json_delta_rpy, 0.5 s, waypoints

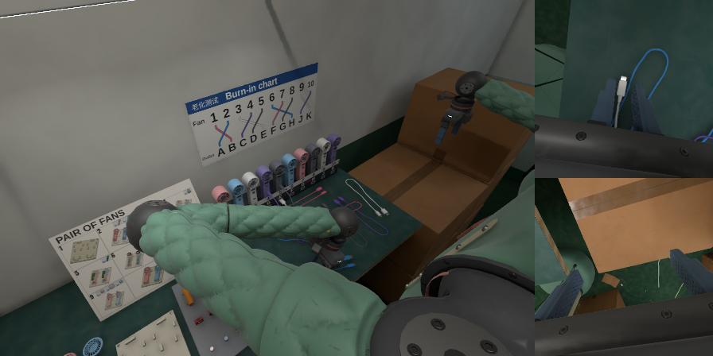R 462 -700 245, 0 0 -100, 0 -100 0, 110. L 422 39 52, 5 47 -88, 100 -10 0, 21. Base. Camera 122 372 842, 64 -40 -66, -57 -82 -5

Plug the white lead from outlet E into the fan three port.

{"right": {"position": {"x": 0.1, "y": -0.1, "z": 0.0}}, "left": {"position": {"x": -0.5, "y": -0.8, "z": -32.3}, "rotation": {"roll": 0.1, "pitch": 0.1, "yaw": 0.5}}}
